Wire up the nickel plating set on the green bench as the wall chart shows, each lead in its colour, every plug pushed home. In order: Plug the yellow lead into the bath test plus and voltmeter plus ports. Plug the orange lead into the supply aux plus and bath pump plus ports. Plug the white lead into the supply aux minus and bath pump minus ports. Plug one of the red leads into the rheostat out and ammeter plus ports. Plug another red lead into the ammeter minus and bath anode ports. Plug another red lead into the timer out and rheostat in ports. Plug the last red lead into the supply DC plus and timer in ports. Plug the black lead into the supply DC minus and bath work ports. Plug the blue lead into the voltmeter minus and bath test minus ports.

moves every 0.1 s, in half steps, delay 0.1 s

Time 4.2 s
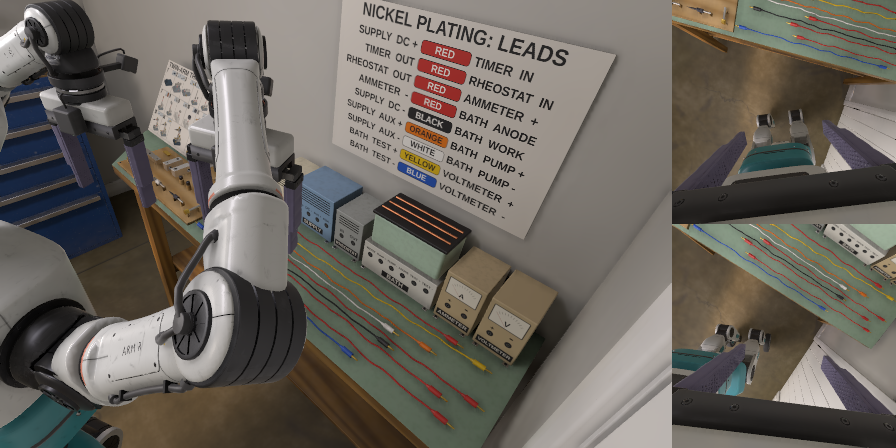C539 R473602361500600500594500465128e485567294 L409606389500600500594500465128e346573413

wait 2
R504500498502502501500
R511502498502506501500
R518504496503512502500
R524506495506516502500e505512481
R531508496508518503500e504516475
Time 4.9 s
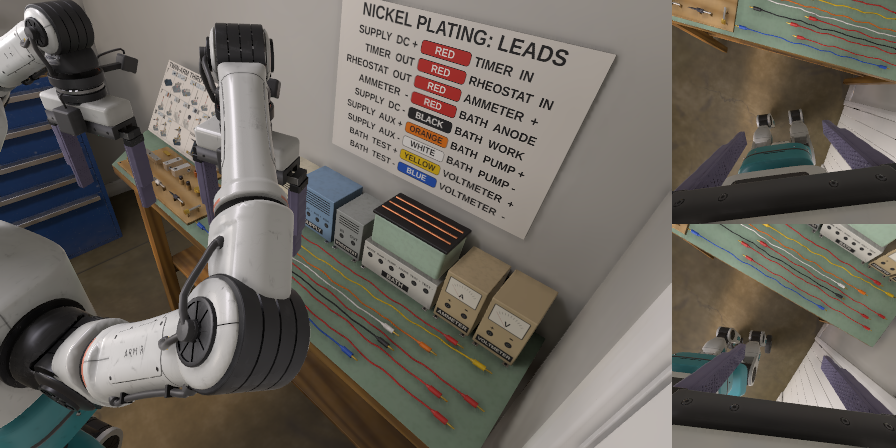C539 R475602360499600502592502461128e486569293 L409606389500600500594500465128e346573413

R536510495508522506500e507522475
R542512494510526507500e511528473
R547516491510530507500e512534471
R550524490510530510500e513540473
R553530493510532513500e515544474
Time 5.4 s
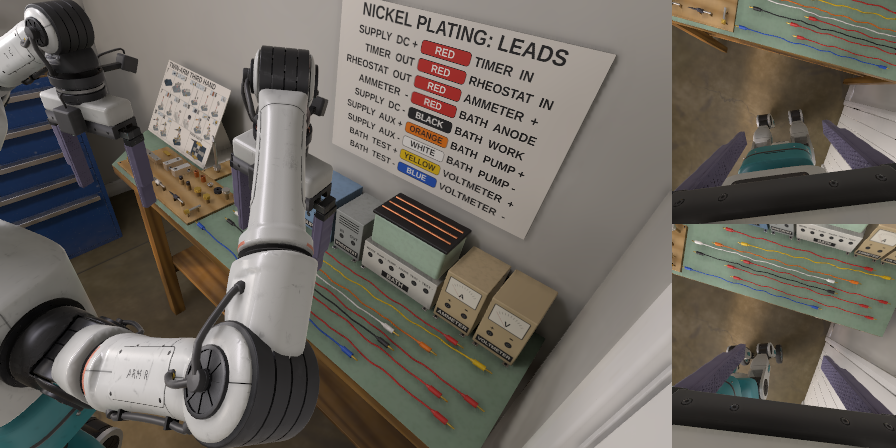C539 R485605359494599511580511442128e488576286 L409606389500600500594500465128e346573413

R554536496510534513500e517546475
R552542497507534513500e519552479
R550548500506534515500e519556485
R548556506505534516500e520558490
R543562513505532516500e521560499
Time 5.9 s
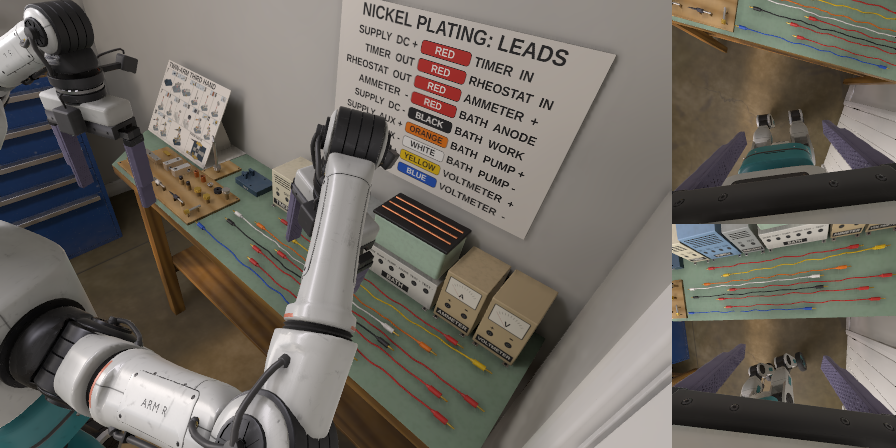C539 R500616358486596523555527421128e494590280 L409606389500600500594500465128e346573413

R537566521502530517500e522560507
R531570529501526516500e522558514
R524572538499524514500e523556523
R516572545496522515500e525552534
R510570553494520511500e524546538
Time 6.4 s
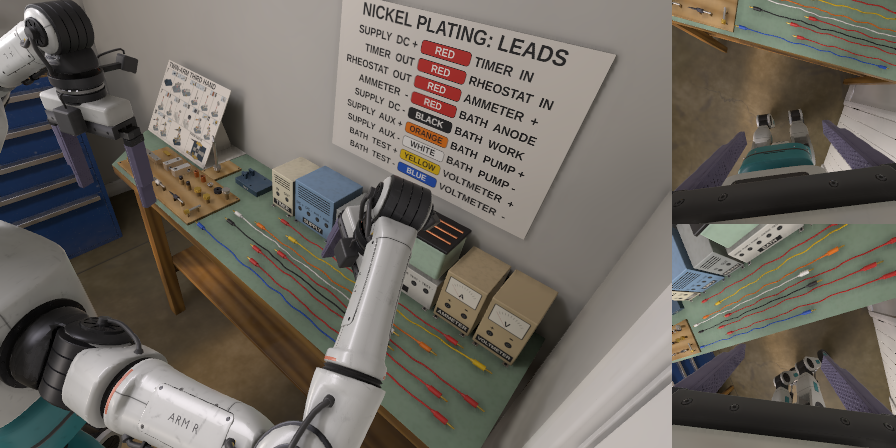C539 R509635364477593530527536411128e500607282 L409606389500600500594500465128e346573413

R501566558492518507500e522542544
R494560564494514505500e520536553
R492556567492512504500e518528556 Le500500500
R491550568491510498500e517518561
R488540571490510493500e513506563 Le497498500
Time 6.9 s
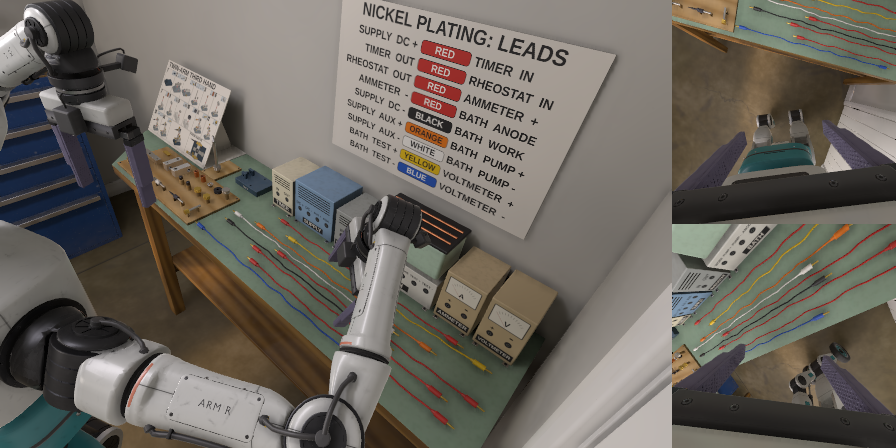C539 R510652380474592528510531405128e505618296 L409606389500600500594500465128e346573413

R486536567490510490500e509498560 Le498500499
R490526563493508487500e506490558 Le500504500
R492520557494508485500e502486554
R497514553493508482500e501480551 Le499498502
R501508548495506481500e498474546
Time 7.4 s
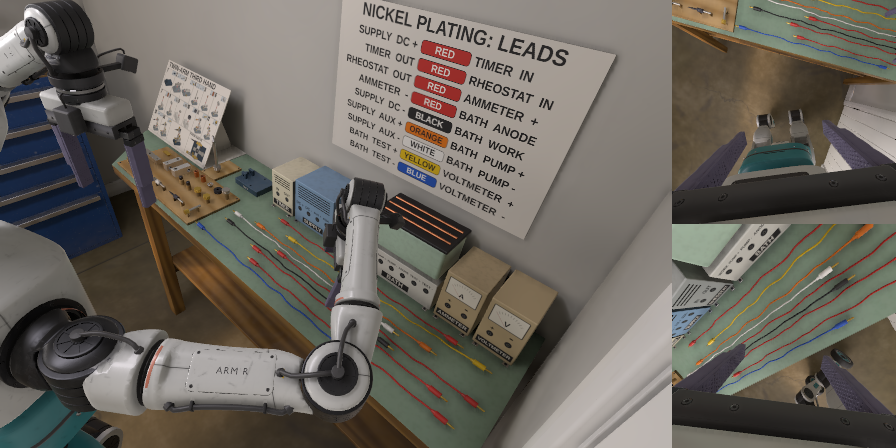C539 R507661399485597521504522403128e508617313 L409606389500600500594500465128e346573413

R507500543496506479500e496468542
R511496538497508478500e495472536
R512492534499508479500e493470535
R514490528499506479500e492468527
R517486523500506480500e492470524
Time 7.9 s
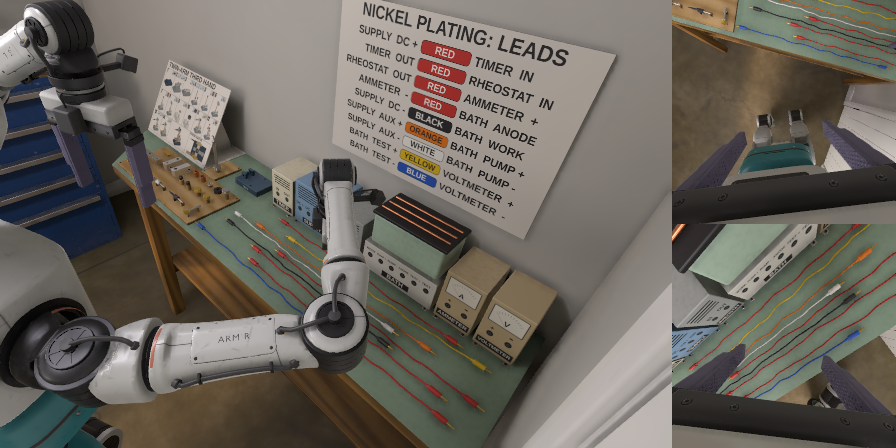C539 R508661410505598517501517401128e506609325 L409606389500600500594500465128e346573413

R517484521501506483500e492472517
R515484517501504486500e492474517
R513486513501504486500e493478512
R513490510501504488500e494484511
R508492506500502493500e497492508
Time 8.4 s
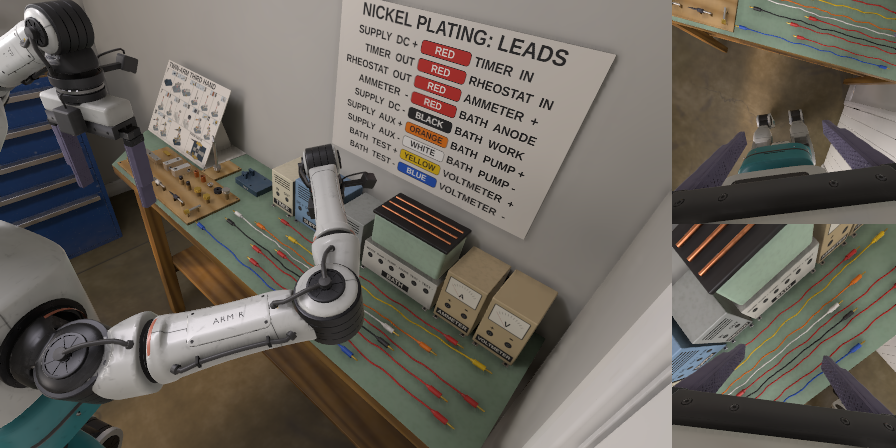C539 R512657415521596516499517401128e504601330 L409606389500600500594500465128e346573413

R505494504501502496500e498494503
hold
hold
hold
B501500498
B505500491
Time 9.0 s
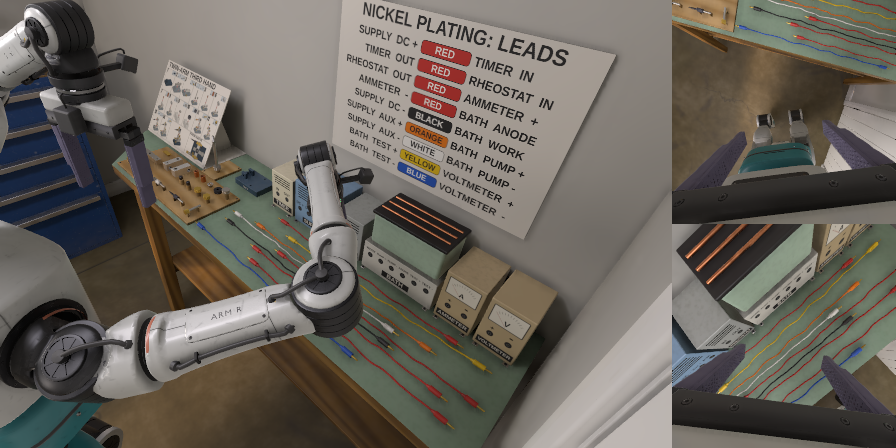C539 R514656417526595516498518402128e504600331 L409606389500600500594500465128e346573412

R502500501 B511500479
R503502500 B518499467
B525499456
R503502499 B530499446
L502500501 B534498438
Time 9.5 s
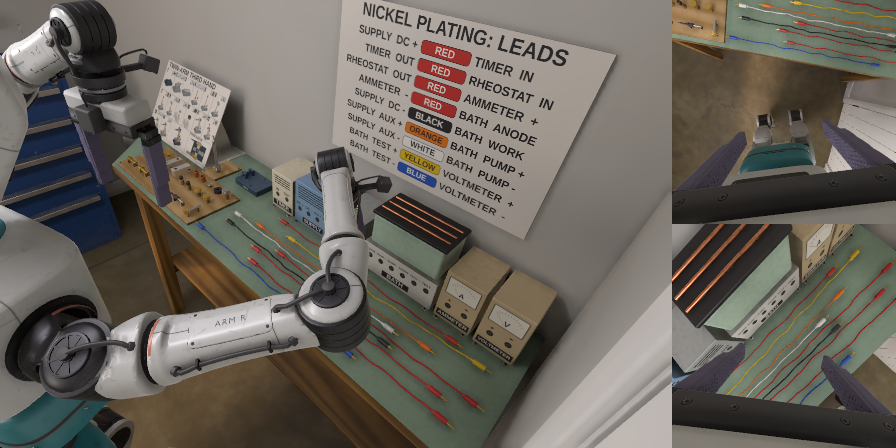C539 R523656410527595514490518402128e507600325 L416606391500600500591500458128e358573421

R501500498 L503500499 B538498432
B540497428
B541497425
B541497425
R501500498 B540497426
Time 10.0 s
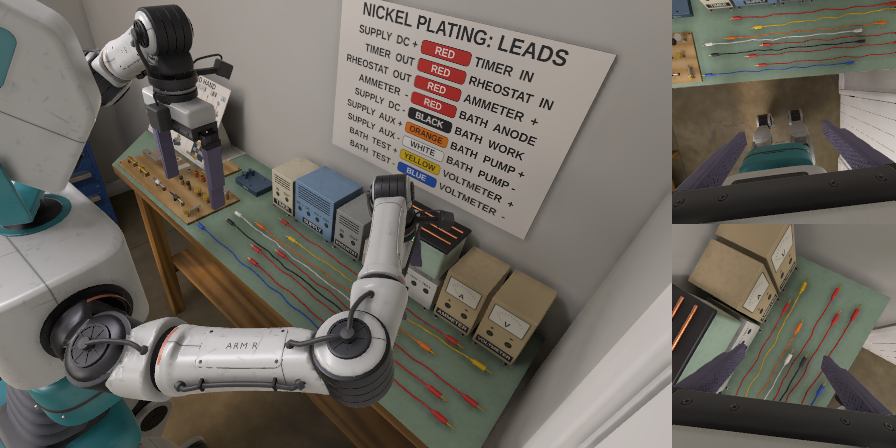C539 R552656383530595506463518409128e512600307 L444606395500600500576500434128e394573439

B538497430
B534498437
B530499445
R498498502 B525499453
L498500500 B520499463
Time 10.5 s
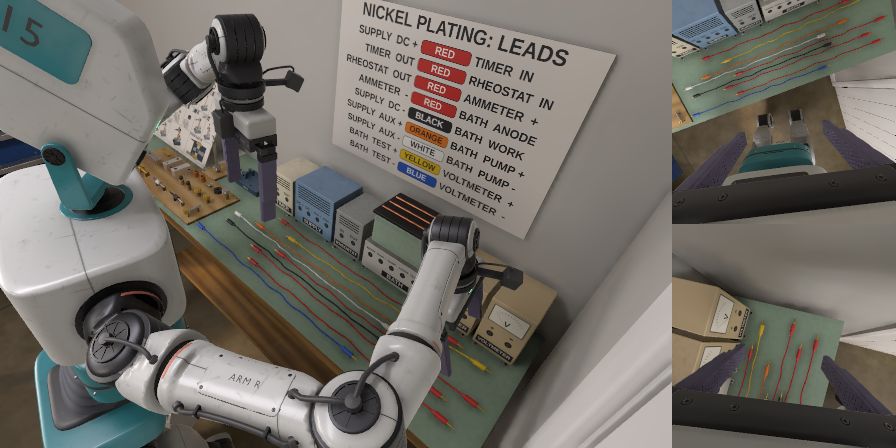C539 R570656353531595499441518421128e512600289 L469606391500600500556500417128e431573447

R500500502 L498500500 B514500475
B507500488
R498498504
hold
hold
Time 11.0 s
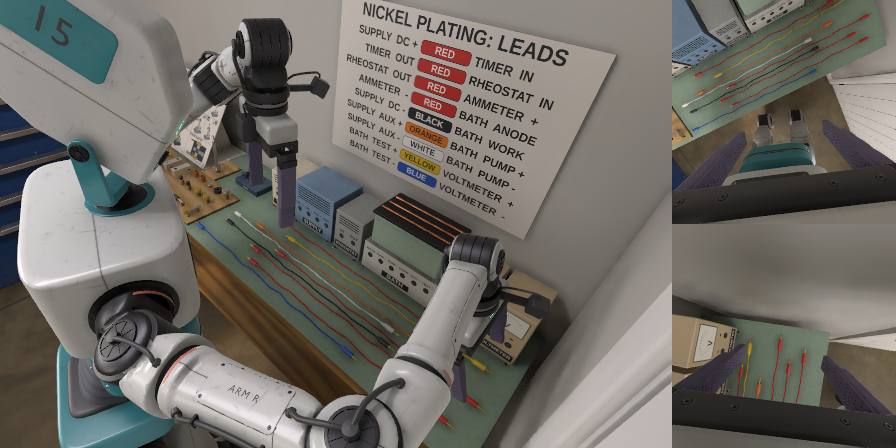C539 R575656343530595496435518426128e512600284 L477606389500600500549500413128e444573447

hold
hold
E510499
E534498
E567496
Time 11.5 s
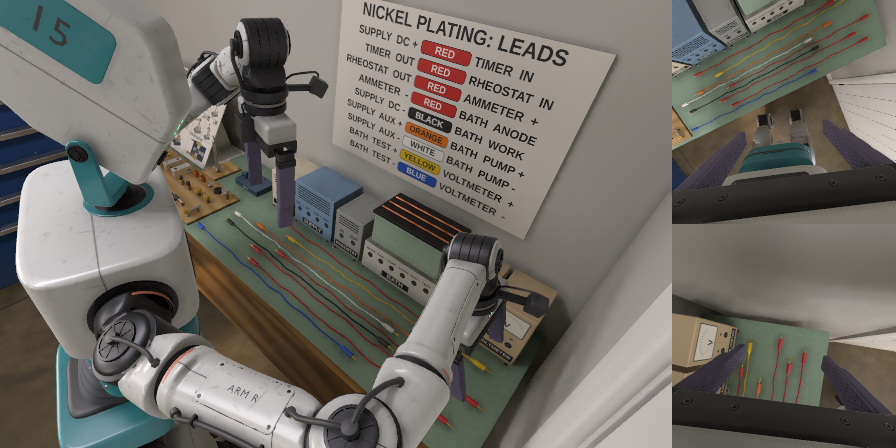C539 R574656343531595496435518426128e512600284 L476606389500600500550500413128e443573447

E597494
E615493
E614493
E595494
E562496
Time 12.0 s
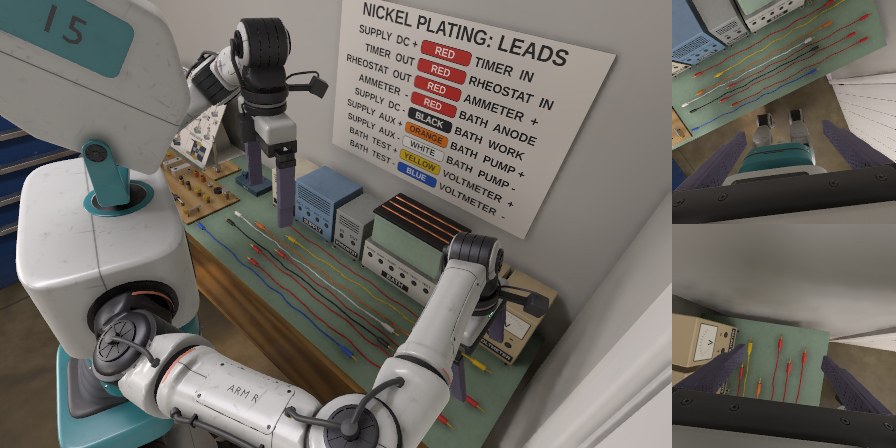C539 R574656343531595496435518426128e512600284 L476606389500600500550500413128e443573447

hold
hold
hold
hold
hold
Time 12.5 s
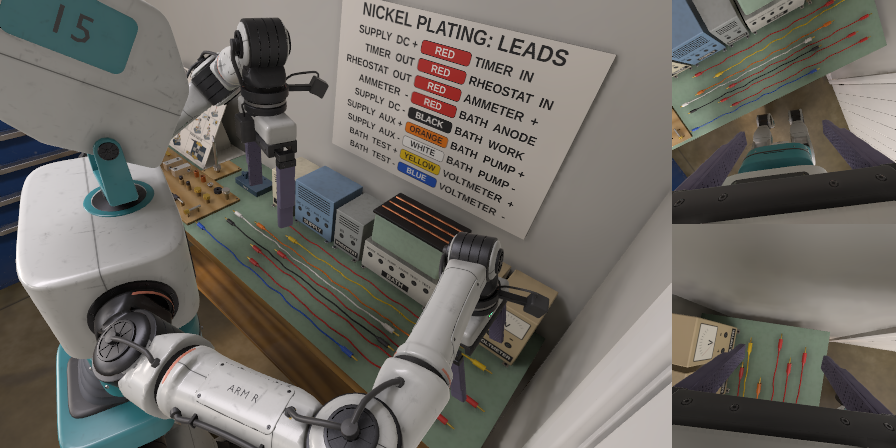C539 R574656343531595496435518426128e512600284 L476606389500600500550500413128e443573447

hold
R503502502500500500460 L500500500500496500500
R503504505500500500460 L500500500503490500460e490486497
R507506508500500500460 L500500503503486500460
R507508508 L499502504503486500460e483480499
R510510510500500500460 L502516520506480499500e474476510
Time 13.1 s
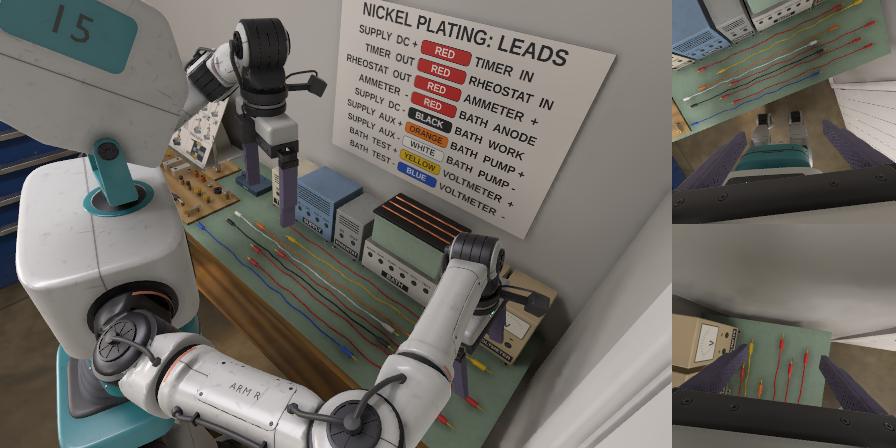C539 R576657344530595496435518426110e512600285 L476606389500600501556501417123e442571447

R510512510500500500460 L502532537508472499460e466474524
R510514513500500500460 L503544551507468501460e461476533
R512516514500498500460 L503552558506466499460e467488535
R513516516500500500460 L504552557507466498460
R513516516500500500460 L504550554508464499468
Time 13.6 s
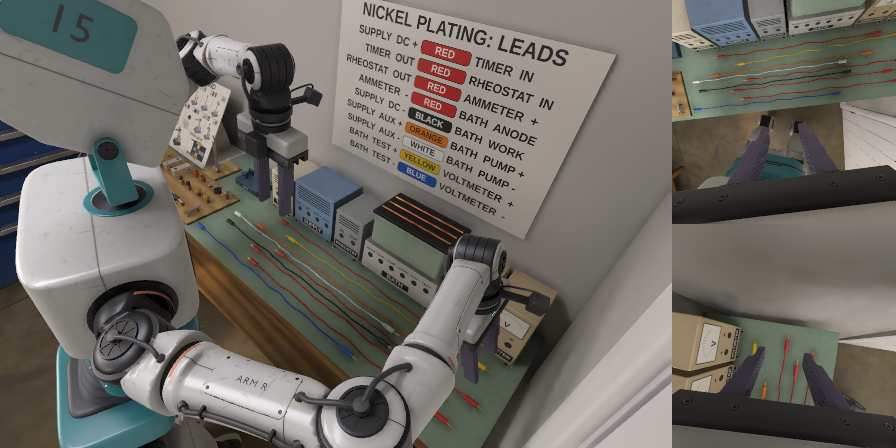C539 R579661347530595496435517426053e514600289 L477617401499600508577506437039e433565453

R514516514501500498472 L504548554508464499500
R513518513 L504548554508466499500
R512516514500500500500 L502548552508466499500
R513516516 L502548552510464500500
R514516514 L503548551508464499500e494506518
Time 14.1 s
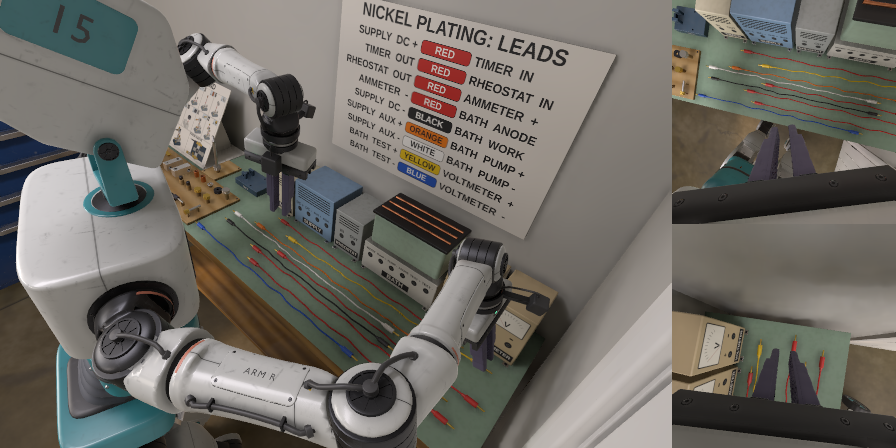C539 R582665351530595496435517426017e516602294 L478631416496599515594509466017e431569461

R514516514 L503548551508466499500e494506518
R512516514 L502548552508466499500e495510516
R512518514 L502550552508464499500
R513518516 L502548552508464499500
R513516516 L500546551508466499500
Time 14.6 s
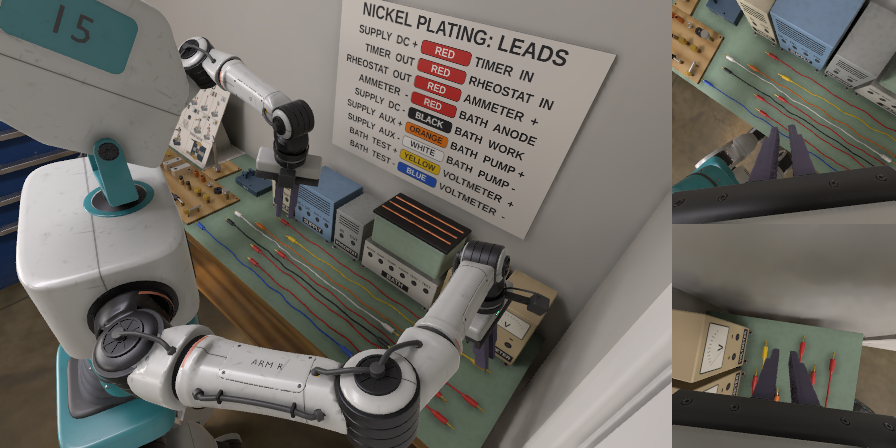C539 R586670355530595496435517426017e518604299 L478644430490597521600510501017e430572466

R513516516 L502548550508466499500
R514516514 L503548551508466499500
R514516514 L502548552508464499500
R512516514 L500548551508464499500
R512514514 L502548550508466499500
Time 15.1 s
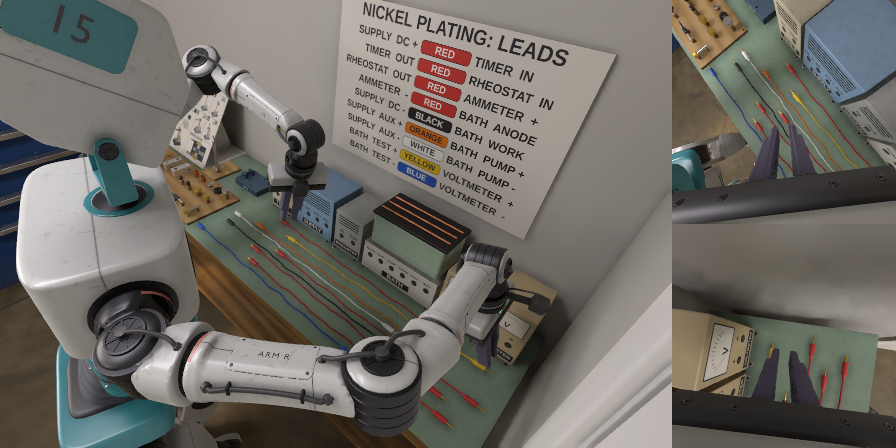C539 R590674359530595496435517426017e520606305 L479658445483596524593508535017e430577471

R511514511498498499500 L502548550508466499500
R510512510 L503548551508466499500
R508510509 L503548551508466499500
R508510509 L502548550508466499500
R507510508 L501546547510466497500
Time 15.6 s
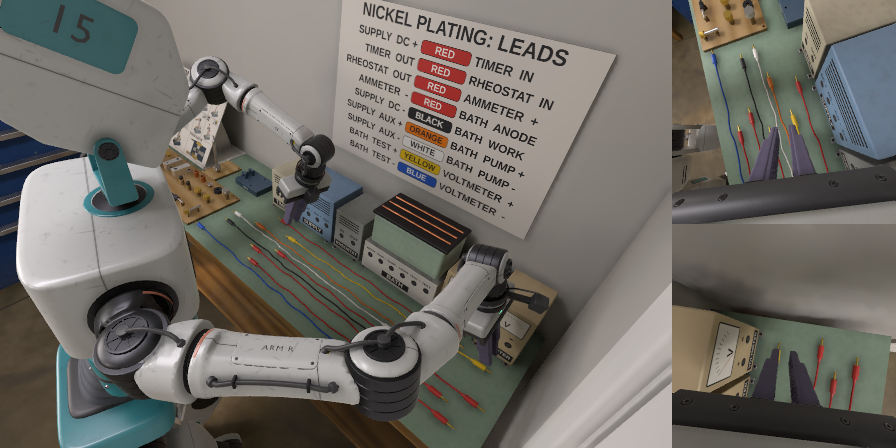C539 R592678362530595495436517425017e521608310 L479671459475594524577504564017e432584474

R505506507 L502536537508474499500
R505504504 L500524526506482499500
L500512513
hold
L500500500500500500500
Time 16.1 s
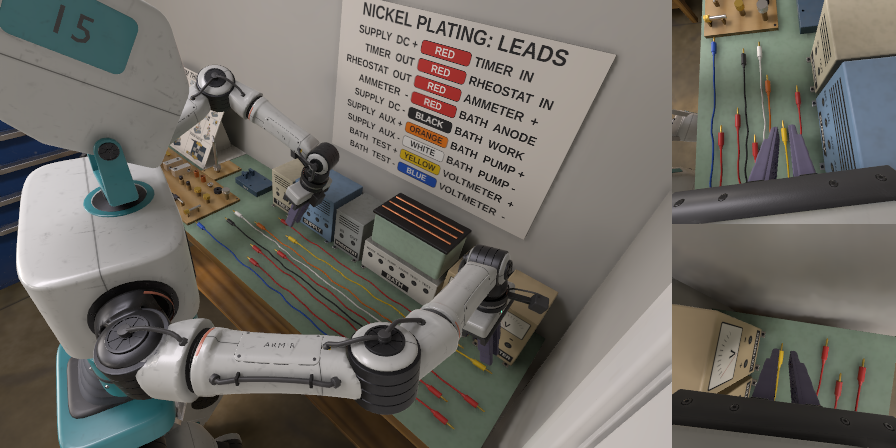C539 R593679364530595496436517425017e521609312 L480679466471593524564500577017e434589476

hold
R499502502 L500504500
R500518510492500497500 L500522497
R500536516486502492500 L499542494
R501546518486502492500 L501552493
R500550516487500494500 L499552494
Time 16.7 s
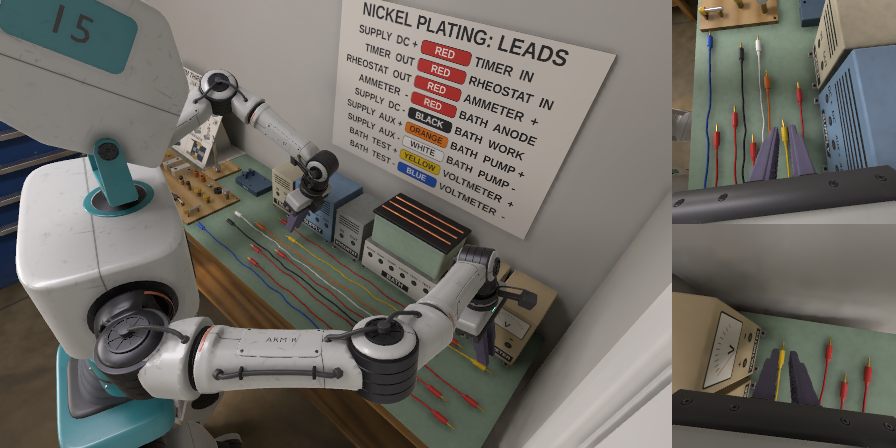C539 R593683365533594490436515425017e522610316 L479683466471593524564500577017e435591476

R503548510492500497500 L502546497
R504542508 L501540498e509530505
R502528504 L500528500e503528510
R500514503 L500514500e498520509
hold
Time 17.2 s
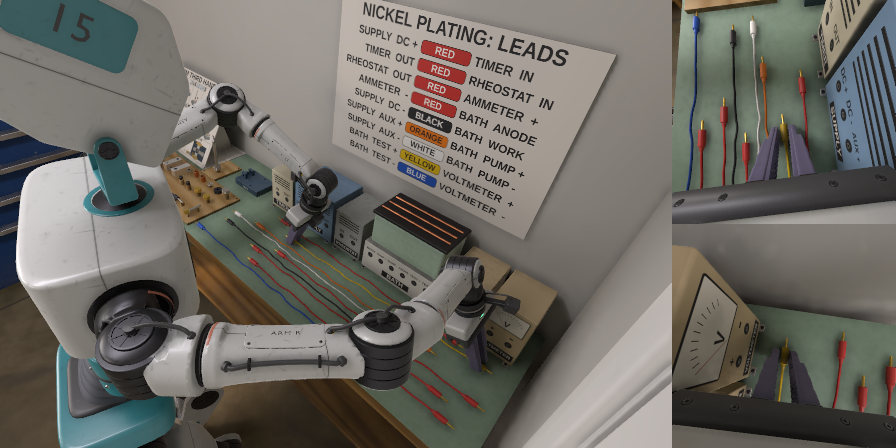C539 R594695368536592485436512424017e522615323 L480695465471593524564500577017e438599477

L500504500
hold
R500506500500500500483 L500504500500500500483
hold
hold
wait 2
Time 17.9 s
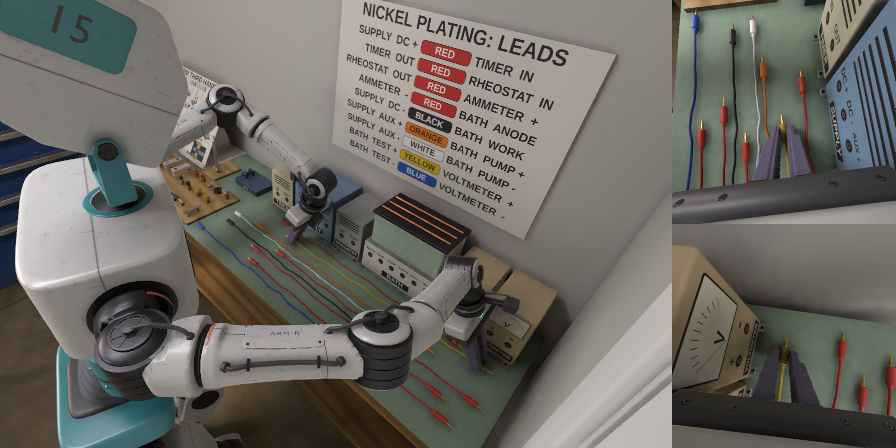C539 R594694368536592485436513424017e522616323 L480695465471593524564500577011e438600477

hold
hold
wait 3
R495478503497494500500 L508478496501506498500
R488452506496488499500 L517452491501512496500
R489446504493480499500 L526428483499522494500
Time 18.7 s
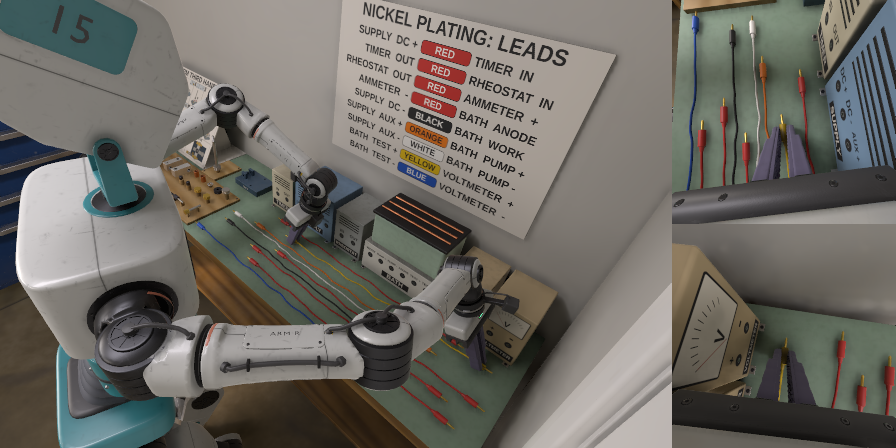C539 R594694368536592485436512424011e522615322 L480695465471593524564500577011e438599477

R493462502490472500500 L534420476501530493500
R499476504489468501500 L543420475502534491500
R500482503487468500500 L545422472502534491500
R500482503487468500500 L545422472499536492500
R502482501488468499500e497480490 L545426472499536492500
